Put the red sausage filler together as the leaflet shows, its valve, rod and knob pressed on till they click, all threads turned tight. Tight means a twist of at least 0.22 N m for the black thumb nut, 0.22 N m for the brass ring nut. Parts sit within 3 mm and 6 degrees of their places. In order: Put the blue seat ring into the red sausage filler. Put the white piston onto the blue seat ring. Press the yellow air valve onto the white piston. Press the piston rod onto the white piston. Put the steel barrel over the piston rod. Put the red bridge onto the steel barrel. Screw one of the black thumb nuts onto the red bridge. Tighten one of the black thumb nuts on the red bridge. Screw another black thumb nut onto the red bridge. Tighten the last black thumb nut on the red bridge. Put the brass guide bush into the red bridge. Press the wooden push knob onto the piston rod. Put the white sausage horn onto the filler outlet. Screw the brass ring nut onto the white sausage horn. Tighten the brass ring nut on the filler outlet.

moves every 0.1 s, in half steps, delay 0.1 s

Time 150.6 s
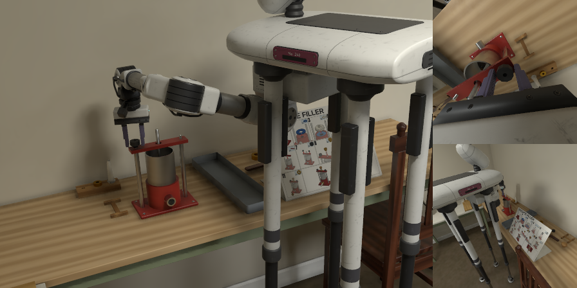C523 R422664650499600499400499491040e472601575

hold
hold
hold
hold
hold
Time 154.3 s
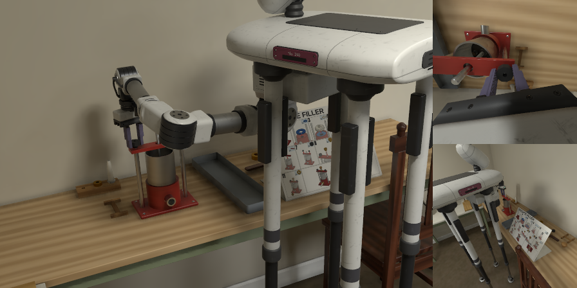C523 R422664650499600500423499437032e466624573

hold
R500500500500500500510
R500500500500500500508
hold
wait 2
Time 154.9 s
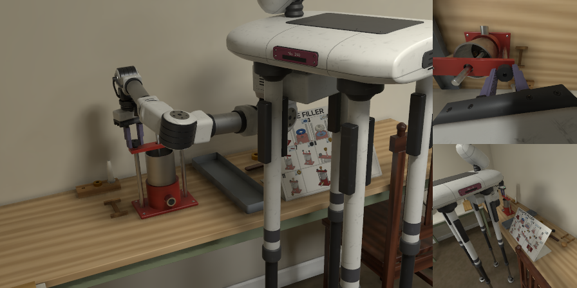C523 R422664650499600500421499438032e466624573

hold
R500500500500492500500
R500500500500456500500
R500500500499414501500
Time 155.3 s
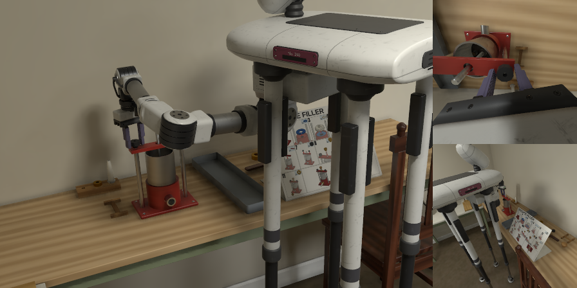C523 R423664650499600500422499437040e466624573

R500500500499392501500
R500500500500386500500
R499500499501386501500
R499500499501386501500
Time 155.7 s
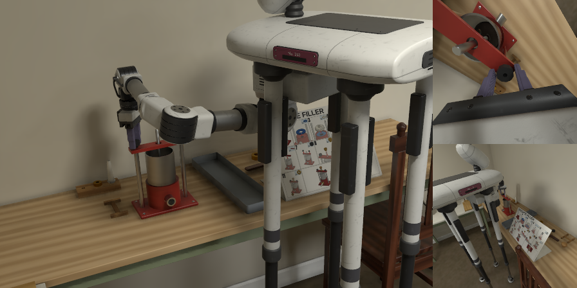C523 R422664650499600499490499401040e467621573

R500500500500386500500
R500500500500386500500
R500500503500386500500e508470500
R500500500500386500500
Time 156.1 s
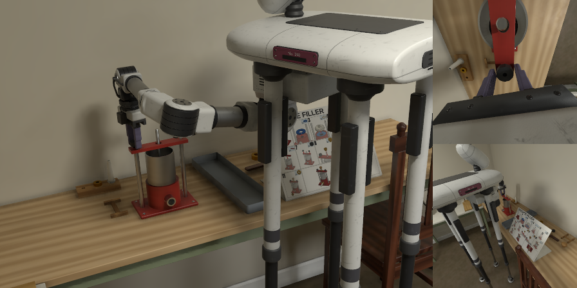C523 R422665650499600499565500424040e468616573

R500498500501386501500
R500498500501386501500
R500500500500388500500
R500500500500388500500
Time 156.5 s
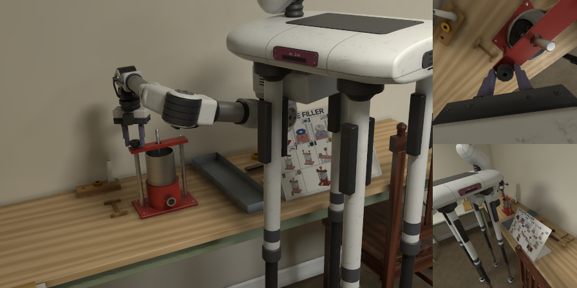C523 R422664650499600500600501495040e470610573

R500500500500386500500e503492500
R500500500501386501500e501500499
R500500500500386500500
R500500500499386501500e500500500
